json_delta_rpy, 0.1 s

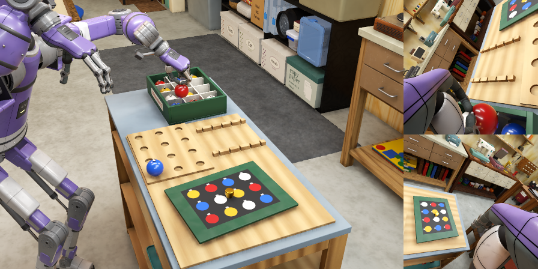R 489 -271 408, 0 0 -100, 100 0 0, 96, tips 15 -12 123, 21 106 124, 4 106 125, -13 107 122. L 516 293 144, 7 23 -97, -99 12 -4, 0, tips 18 -35 106, 19 -56 108, 7 -44 66, -10 -42 58. Base. Camera 1016 -1058 825, -26 81 -53, 96 29 -2

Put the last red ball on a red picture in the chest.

{"left": {"position": {"x": 0.6, "y": 23.2, "z": -0.1}, "thumb": {"thumb_x": 0.3, "thumb_y": -1.5, "thumb_z": -0.9}, "middle": {"middle_x": 0.0, "middle_y": -0.4, "middle_z": -1.4}}}
